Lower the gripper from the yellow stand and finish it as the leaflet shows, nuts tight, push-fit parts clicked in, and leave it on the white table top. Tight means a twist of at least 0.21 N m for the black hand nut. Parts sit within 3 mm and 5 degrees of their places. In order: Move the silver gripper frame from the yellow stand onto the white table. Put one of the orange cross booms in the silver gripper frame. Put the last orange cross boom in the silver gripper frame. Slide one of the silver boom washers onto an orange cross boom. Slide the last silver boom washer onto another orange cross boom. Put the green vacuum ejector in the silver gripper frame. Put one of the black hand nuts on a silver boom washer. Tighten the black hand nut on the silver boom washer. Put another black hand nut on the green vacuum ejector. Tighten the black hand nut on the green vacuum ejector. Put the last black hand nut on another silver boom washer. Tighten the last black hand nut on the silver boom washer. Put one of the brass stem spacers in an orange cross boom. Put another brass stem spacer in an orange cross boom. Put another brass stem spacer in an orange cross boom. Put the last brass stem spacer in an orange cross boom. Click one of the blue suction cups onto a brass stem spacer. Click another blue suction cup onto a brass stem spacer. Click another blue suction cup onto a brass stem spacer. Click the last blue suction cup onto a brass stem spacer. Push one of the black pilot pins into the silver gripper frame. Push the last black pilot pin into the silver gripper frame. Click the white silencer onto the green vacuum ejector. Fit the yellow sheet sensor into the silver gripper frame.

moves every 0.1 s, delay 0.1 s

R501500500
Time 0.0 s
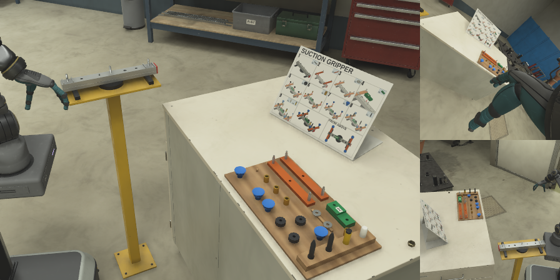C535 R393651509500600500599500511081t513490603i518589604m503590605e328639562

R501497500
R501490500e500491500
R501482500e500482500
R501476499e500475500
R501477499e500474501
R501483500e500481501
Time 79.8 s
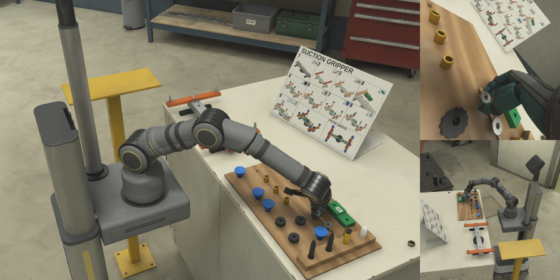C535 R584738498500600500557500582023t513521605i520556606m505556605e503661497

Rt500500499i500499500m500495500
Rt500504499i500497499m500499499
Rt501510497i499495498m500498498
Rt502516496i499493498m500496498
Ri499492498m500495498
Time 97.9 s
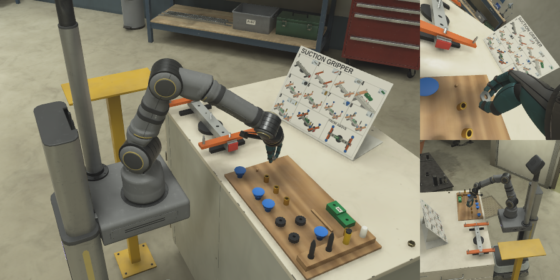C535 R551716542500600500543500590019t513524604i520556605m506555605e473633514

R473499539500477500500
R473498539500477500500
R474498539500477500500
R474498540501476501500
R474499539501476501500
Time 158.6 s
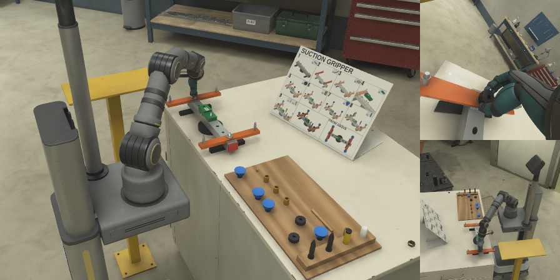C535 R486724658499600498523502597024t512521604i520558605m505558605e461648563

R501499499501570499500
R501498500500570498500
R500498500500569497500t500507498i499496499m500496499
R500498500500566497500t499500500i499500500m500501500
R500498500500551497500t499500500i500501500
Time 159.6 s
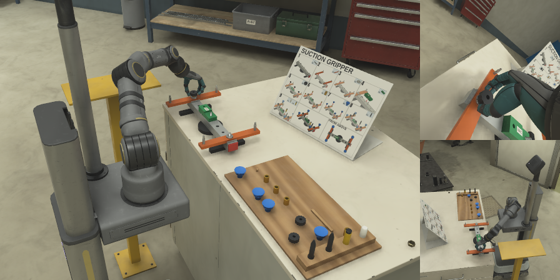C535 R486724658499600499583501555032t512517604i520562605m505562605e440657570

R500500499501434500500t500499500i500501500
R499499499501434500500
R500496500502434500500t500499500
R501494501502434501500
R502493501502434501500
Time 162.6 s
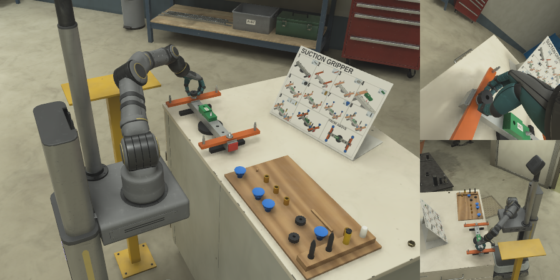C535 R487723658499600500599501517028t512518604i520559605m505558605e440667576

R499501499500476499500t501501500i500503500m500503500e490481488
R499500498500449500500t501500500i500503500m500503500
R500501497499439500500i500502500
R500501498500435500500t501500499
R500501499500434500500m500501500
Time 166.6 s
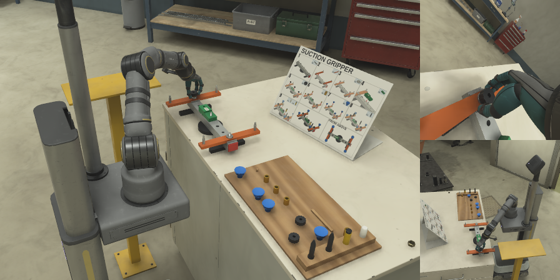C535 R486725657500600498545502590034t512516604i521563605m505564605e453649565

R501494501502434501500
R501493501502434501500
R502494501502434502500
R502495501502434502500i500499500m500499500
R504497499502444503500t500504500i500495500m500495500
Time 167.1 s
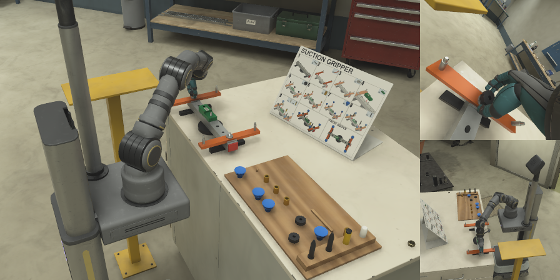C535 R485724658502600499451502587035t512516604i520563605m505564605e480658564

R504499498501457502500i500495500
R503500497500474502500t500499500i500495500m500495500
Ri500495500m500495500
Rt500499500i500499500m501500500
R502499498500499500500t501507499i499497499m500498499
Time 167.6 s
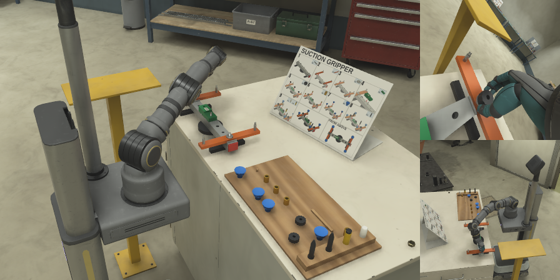C535 R486724658500600500421500561029t512516604i520558606m505558606e482673571

Rt501514498i499494498m500495498
Rt501516496i499492497m499492497
R501499499500512500500t501514497
R500499500500528500500t501514497i499490498m500491497
R500499499500542500500e490447475
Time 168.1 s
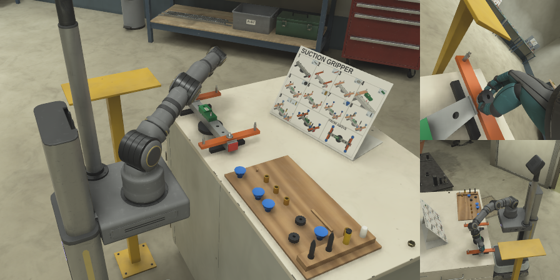C535 R486724658500600500429500570025t513520604i520557605m505558605e483668568

R500499499500553500500i499491498
R501500498500562500500t501516496i498492498
R501501498500567500500
R501501498500569500500
R501501498500569500500
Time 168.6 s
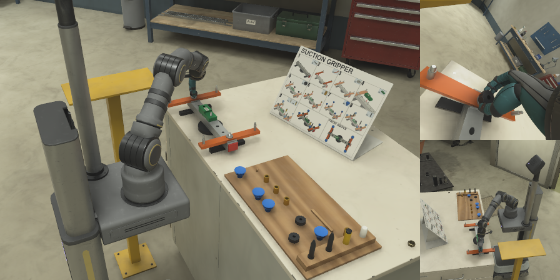C535 R486724658499600498510502599024t511520604i520557605m506558605e466649562

R502500498500569499500
R502499499500570498500
R501498499500570497500t502511497i499493498m499493498
R501498500500568497500t500505499i500497499m500498499
R500498500500564497500t498500500i500501500m500501500
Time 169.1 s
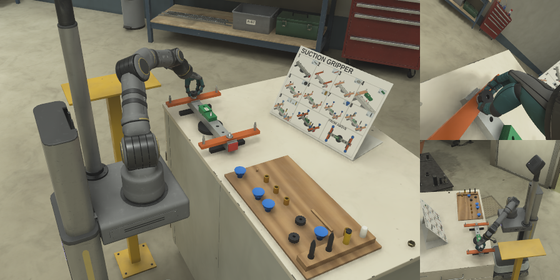C535 R486724658498600500591502542025t513519604i520557605m505557605e440660572

R500499499500537498500t498500500m500502500
R499500499500497499500t500500499i500503500m500503500e494501499
R500501498499462499500t501499499i500503500m500503500
R500500498500444500500t501498500i500504500m500504500
R500501498500437500500t500498500
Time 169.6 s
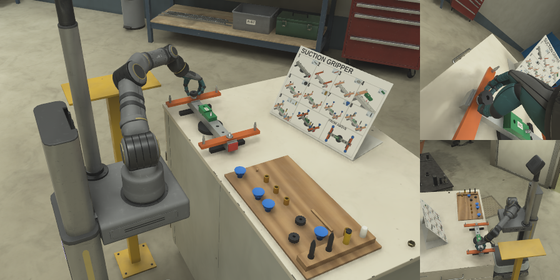C535 R486724658499600500589501545032t512517604i520561605m505562605e439660572

R499501498500435500500i500503500
R499500499501434500500
R499497500501434500500i500501500
R501495501502434500500
R501493501502434501500t501500501
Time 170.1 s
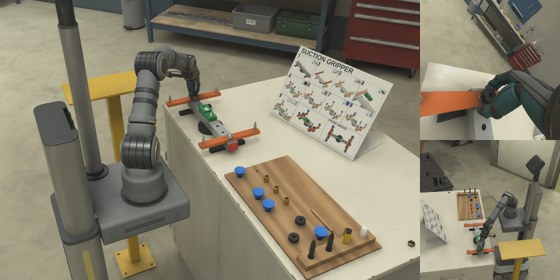C535 R486725657501600497513503599035t512516604i520564605m505563605e464649563

R502493501502434502500
R502494501502433502500
R503496500502440502500
R503498498501453502500
R503499497501469502500
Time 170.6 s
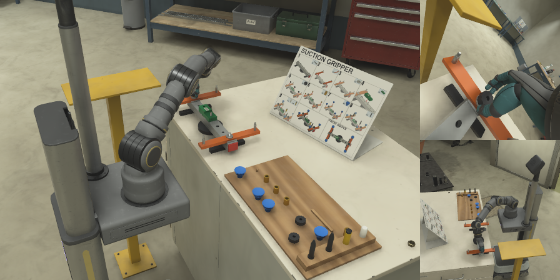C535 R486724658501600500430501571035t513516605i520564605m505563605e482666568

R502500497500484501500
R501500498500493501500
hold
hold
hold
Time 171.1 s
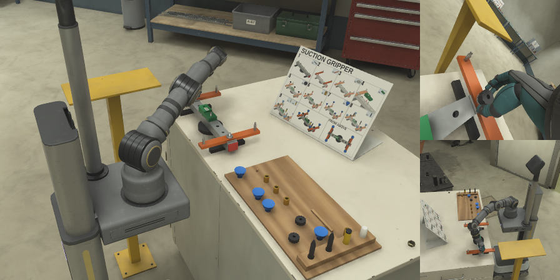C535 R486724658500600500420500560035t513516605i520564605m505563605e482673571

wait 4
R500499500t500503500i500497500m500498501
Rt500506500i500495500m500496501
Ri500495500m500495500
Rt500505500i500495500m500494500
Rt500500499i500495500m500494500
Rt500508498i499497499m500497499
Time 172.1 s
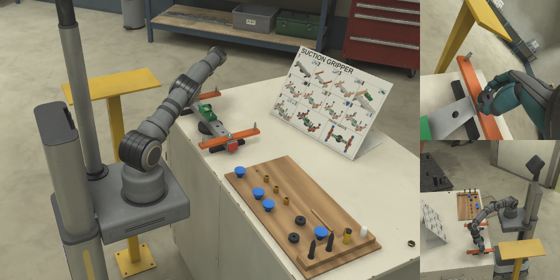C535 R486724658500600500420500560026t513519605i520558606m505558606e482674571

R501499499t502523493i498491497m500491496
Rt504535486i498486495m499486493
Rt504536484i498484494m499484492
Ri498483494m499483492
hold
hold
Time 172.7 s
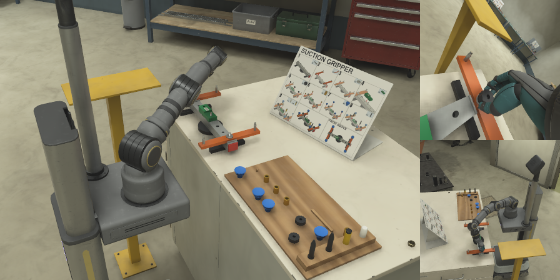C535 R486724658500600500420500560022t513522604i521557605m504557605e482674571

R500498500500516500500
R500498500500532500500t504533485i497484495m500484493
R500499499500546500500t503532486i497485495m500486494
R500499499500555500500t502530488i497486496m500487495e474445476
R500500499500562499500t502529488
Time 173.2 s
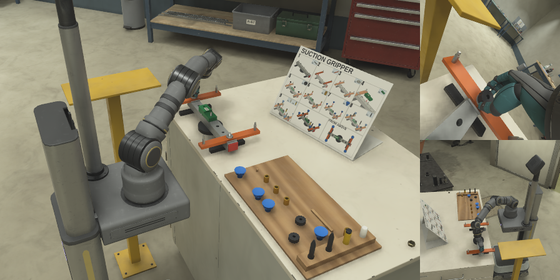C535 R486724658500600499455501589023t513521604i520557605m505557605e480658564

R500500499500566499500t503529489i498487496m500488495
R501500499501568499500t504528489
R502500499501568500500
R502500499501568500500
R502499499501568499500t506529488i498486495m500485494
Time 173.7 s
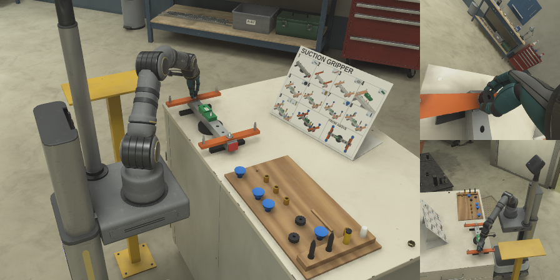C535 R486724658498600499549502587023t510522604i520557605m505558605e452649565

R502498499501561497500t507531487i498485495m500484493
R502498499501542497500t509531487
R502498498t511531487m498483493
Rt513530488i496487496
Rt514529489i496488496m498483494
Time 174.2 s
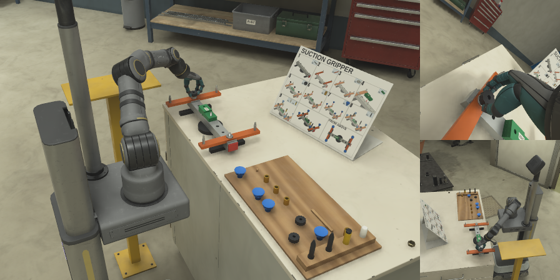C535 R486724658500600501588500548022t506523604i522555605m505559605e439658571

Rt515528489m499484494
Rt510519495i498492498m500490497
Rt502505499i500498499m500498499
Rt499500500i500501500m500501500
Rt499499500i500501500m500501500
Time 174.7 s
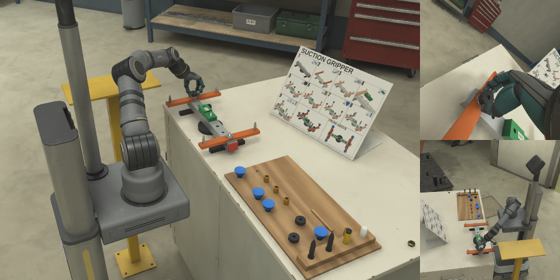C535 R486724658500600501588500547025t506521604i522557605m505559605e438658571

Rt499499500i500501500m500502500
Rt500498500i500502500m500503500
Rt502493500i499506500m500506500
Rt504494500m500504500
Rt505497500i498503500m500501500
Rt504500500
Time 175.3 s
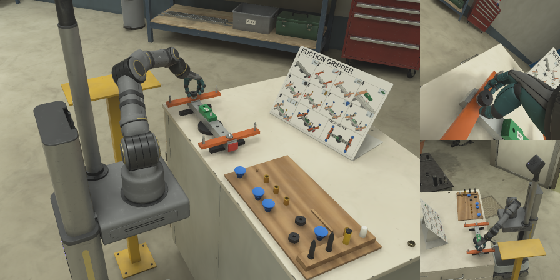C535 R486724658500600500588500547037t508514604i521563605m505565605e439658571

R501496499t503501500
R502484497
R507475490500499500500t501498500i500502500m500502500
R518477474500497500500
R528486456500495500500t501498500
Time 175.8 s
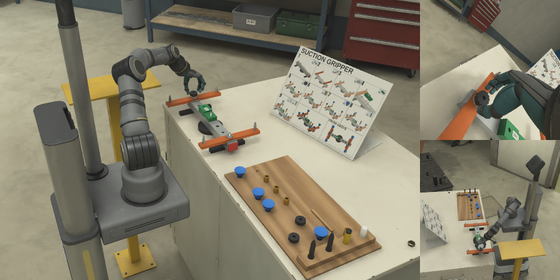C535 R487719656500600500588500547038t512514604i520564605m505565605e439654568

R535494445500493500500
R537498440499493500500
R538500440499493500500
R538500440499493500500
R538500440500493501500
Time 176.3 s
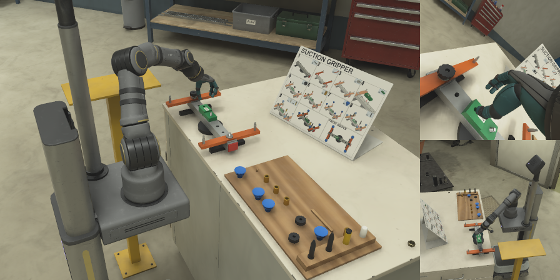C535 R502716633500600500583499556040t513513604i520565605m505566605e445639552

R537500440500493501500
R537500440500493500500
R537500439499492500500
R537499439499493500500
R536499439499493500500
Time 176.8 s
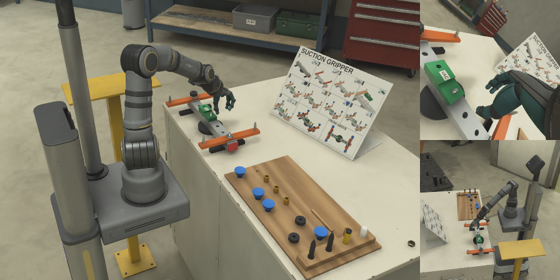C535 R518717607500600500576500565040t513513604i520565605m505566605e456631535

R535499438500493500500
R535499438500492500500
R534499437500492500500
R533500437499492500500
R532500437500492499500
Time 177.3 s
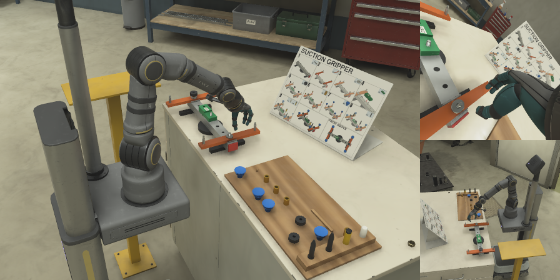C535 R533716581500600500569500573040t513513604i520565605m505566605e460630525

R531500437500492499500
R530500436500492500500
R529500435499492500500e518505508
R527500434499493500500e523507511
R526500435500493500500
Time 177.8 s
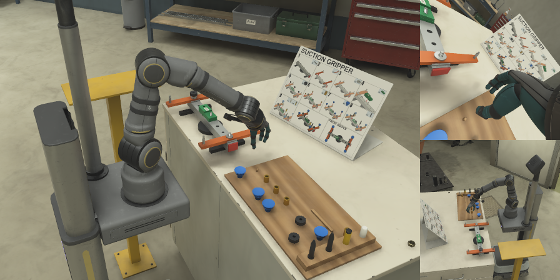C535 R546716553500600500560500580040t513513604i520565605m505566605e466631526

R525500434500493500500
R525500434500493500500
R525500434500493500500
R525500434499492500500
R524501434499492500500
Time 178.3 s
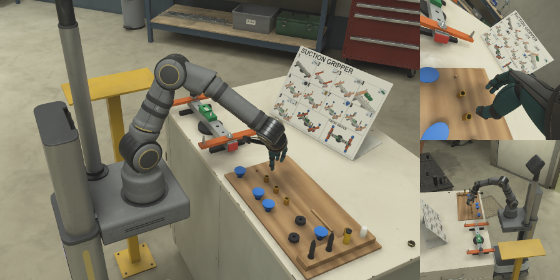C535 R557716525500600501551500586040t513513604i520565605m505566605e483638527

R524504434500492500500
R523512436500493500500e544535475
R522521440500493499500e542539471
R518529450500494499500
R514532461500495499500
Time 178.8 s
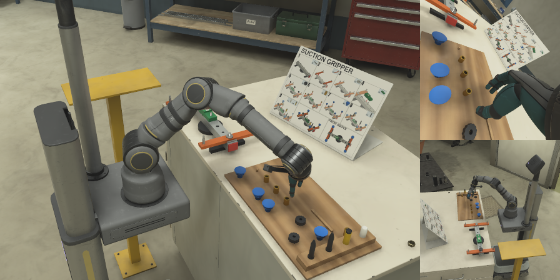C535 R567721498500600500540500591040t513513604i520565605m505566605e502653516

R509530475500497500500
R505525487
R502515495
hold
hold
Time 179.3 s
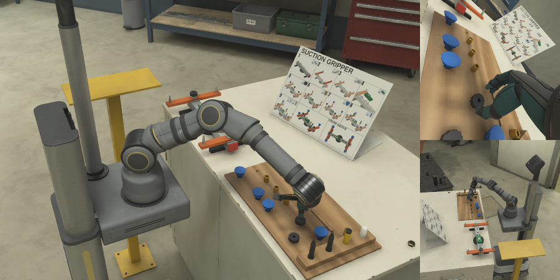C535 R571731489499600500537500593040t513513604i520565605m505566605e507661511

hold
hold
hold
hold
R500500501
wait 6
R499506500
R498512500
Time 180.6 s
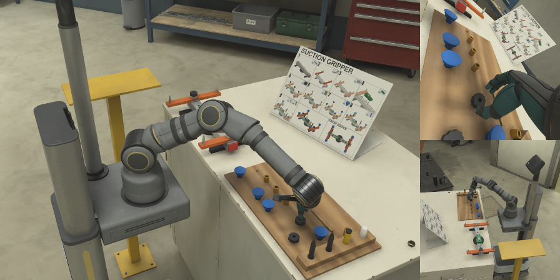C535 R570732489500600500537500593040t513513604i520565605m505566605e507661511

R498517500
R499516499
R499511500
hold
hold
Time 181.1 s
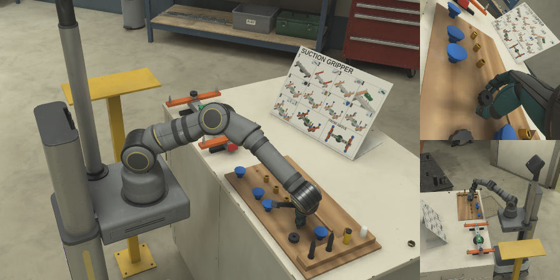C535 R570738489500600500537500593040t513513604i520565605m505566605e508662510

R500500500t500503500i500497500m500497500
Rt500505500i500495500m500495500
Ri500495500m500495500
Rt500504500i500495500m500495500
Rt500504500i500495500m500495500
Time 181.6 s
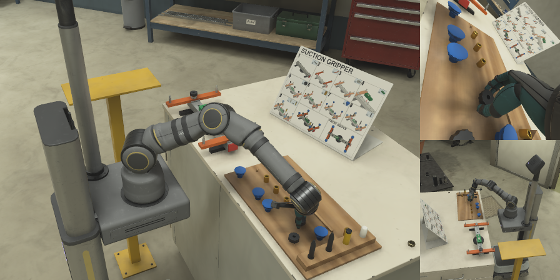C535 R570738489500600500537500593030t513517604i520560605m505560605e508662510

Ri500495500m500495500
Rt500499500i500497500m500497500
Rt500505499m500498499
Rt501512498i499496499m500496498
Rt501518496i499494498m500494497
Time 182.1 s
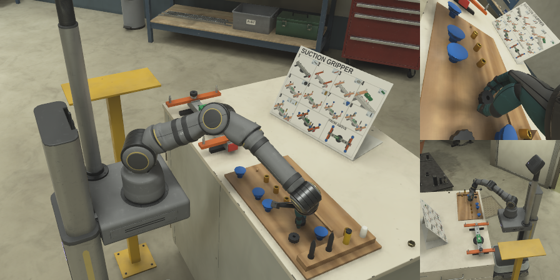C535 R570738489500600500537500593025t513519604i520557605m505557605e508662510

Rt501516496
Rt501516496i499491498m500491497
hold
hold
hold
R500487501
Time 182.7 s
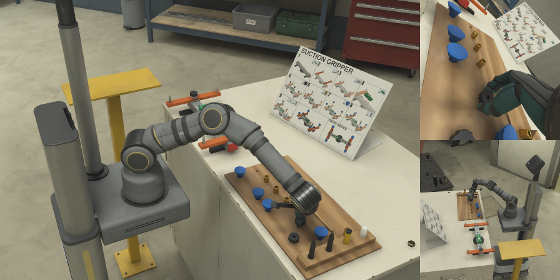C535 R570738489500600500537500593024t513520604i521556605m505557605e508662510

R499473504500499500500
R494460513500496500500
R488454524500493500500e483474518
R481457537500489500500e478470525
R476465548500487500500
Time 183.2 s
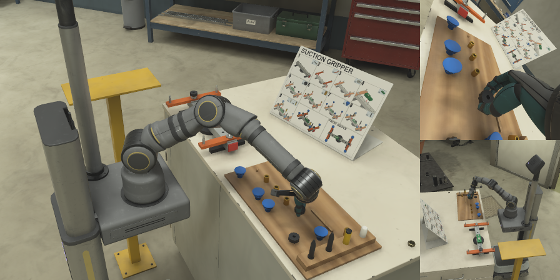C535 R567725494500600500532500595024t513520604i521556605m505557605e502654516

R473477555500486500500
R471487560500485500500
R470494561500485501500
R469497562500485501500
R469498562500486501500e470482517
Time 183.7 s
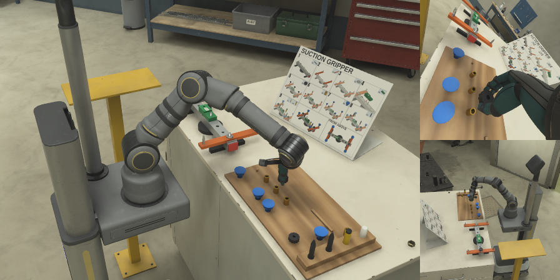C535 R555717518501600500512500599024t513520604i521556605m505557605e488641526

R469497563501486501500e470484514
R469497562501486501500e472487511
R469497562500485500500
R469497561500485500500
R470497561500486500500
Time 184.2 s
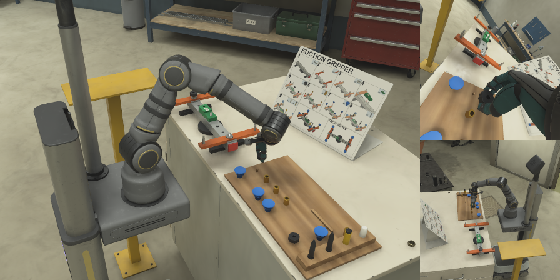C535 R542716545501600500491500600024t513520604i521556605m505557605e476635530

R470498561501486501500
R470498562501486501500
R470498562500486501500
R470497561500486500500t502517496m500492498
R470497561500486500500
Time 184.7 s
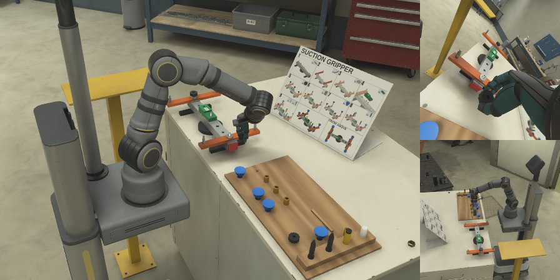C535 R528715572500600499470501595024t513520604i521556606m505557605e470634533

R469497561501486500500
R469497561501486500500e497505521
R470497561501486500500
R470497561501486500500
R470497560501486500500
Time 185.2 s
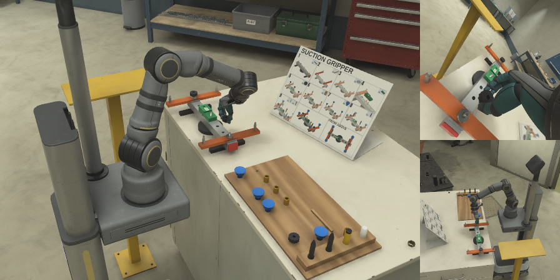C535 R515714598500600500450501587024t513520605i521556606m505557606e469636541

R472498555501488500500
R476500548500489500500
R484505534500492500500
R490510521
R496510508501498500500
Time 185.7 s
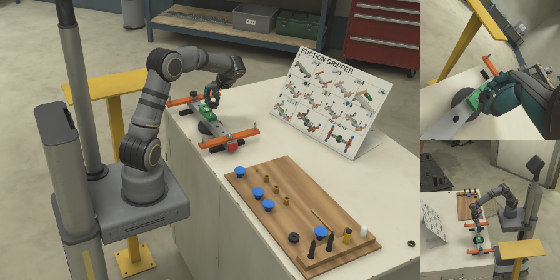C535 R504714619500600499437501577024t513520605i521556606m505557606e470641551

hold
hold
hold
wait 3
R501499499
hold
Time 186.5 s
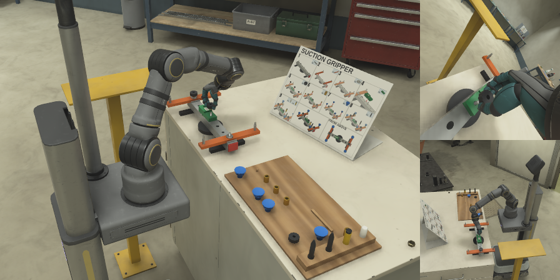C535 R504716621500600500436500577024t513520605i521556606m505557606e470642551

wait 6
R501504499
R502508499
R502511500
R502510500
R501509500
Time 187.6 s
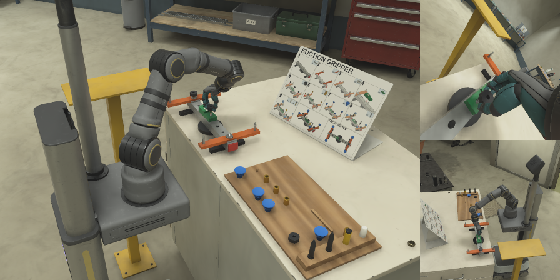C535 R504720621500600500436500577024t513520605i521556606m505557606e471643552

R501507499
R500507499
R500507499
hold
hold
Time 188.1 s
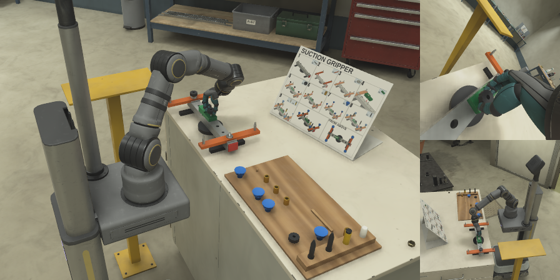C535 R504723621500600500436500577024t513520605i521557606m505557606e472644553

hold
R501500499500523500500e487490492
R501500499500546500500t503516495i498491497
R501500499500563500500
R501500499500566500500
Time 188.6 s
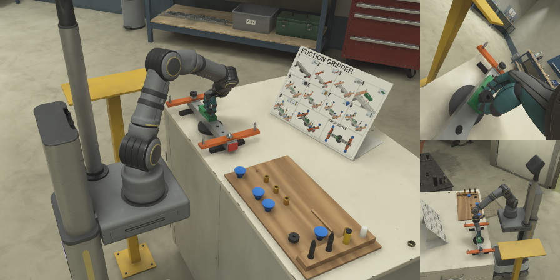C535 R504723621500600500473501596024t514520604i520556605m505557606e466639548

R501500498500563500500
R501501498500557500500
R500501498500553500500e459499506
R500502499501550500500
R500501499500548499500t501515496
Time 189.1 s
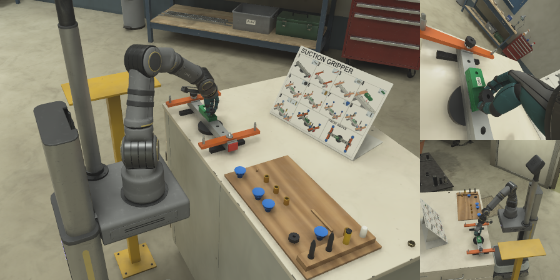C535 R504723621499600499555501583024t515521604i520557605m505557606e450635546

R501500499500551499500
R501499500499557498500
R501498500500564498500
R500499500500568498500e455581548
R500499500500569499500
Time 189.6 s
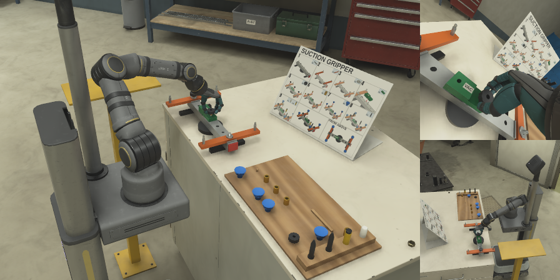C535 R504723621499600501599501513024t514520604i520557605m505557606e422658564

R500499500499569499500
R501500499499569499500
R501500499498569500500
R501500499499569500500t501509498i499495499m500495498
R501500499499569501500t500501500i500499500m500499500
